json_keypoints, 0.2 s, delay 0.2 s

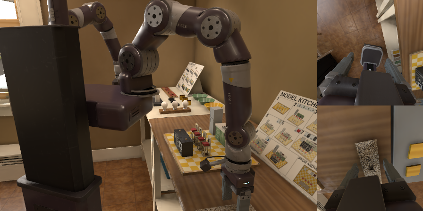R -32 -513 32, 0 0 -100, -86 -51 0, 74. L 452 98 163, 0 0 -100, 0 -100 0, 94. Base. Camera -613 -504 493, 90 33 -28, 34 -94 -2
{"right": {"points": [-31.9, -513.2, 151.9, 9.0, -489.7, 31.9, -72.2, -537.2, 31.9]}, "left": {"points": [451.8, 98.1, 283.3, 451.7, 41.4, 163.2, 451.7, 155.4, 163.5]}, "base": [0.0, 0.0, 0.000]}

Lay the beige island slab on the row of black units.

{"right": {"points": [-32.2, -511.7, 135.6, 8.7, -488.2, 15.7, -72.4, -535.7, 15.6]}, "left": {"points": [451.9, 98.0, 283.4, 451.6, 41.2, 163.3, 451.6, 155.2, 163.5]}, "base": [0.1, 0.1, 0.000]}
